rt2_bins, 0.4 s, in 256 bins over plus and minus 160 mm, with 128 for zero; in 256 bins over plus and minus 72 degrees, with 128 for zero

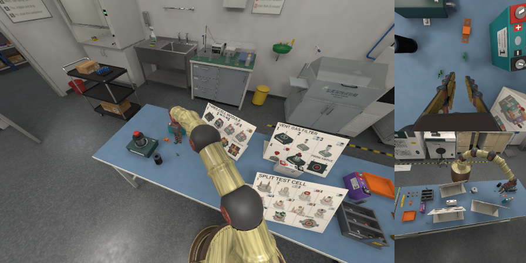R 645 489 108, -1 -1 -100, 100 -10 0, 27. Base. Camera 56 216 917, 65 15 -75, 22 -97 0

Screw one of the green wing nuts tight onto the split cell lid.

0 143 163 94 128 128 138 204 128 128 128
